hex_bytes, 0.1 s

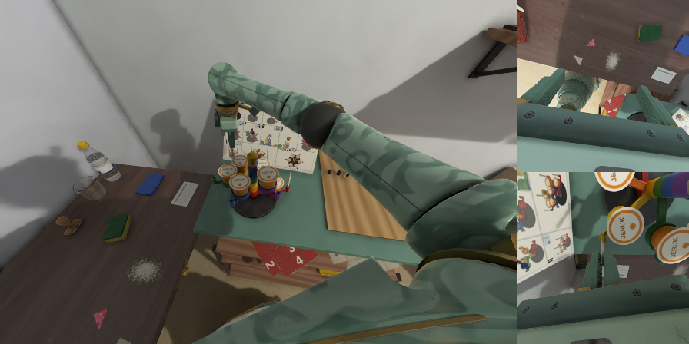R -93 391 486, -1 100 -1, 10 -1 -99, 5. L -472 231 72, 0 100 0, 11 0 99, 110. Base. Camera 577, 0 75 67, 100 0 0

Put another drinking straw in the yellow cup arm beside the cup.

7F980181D800800800EE2800800800800800800000800800800
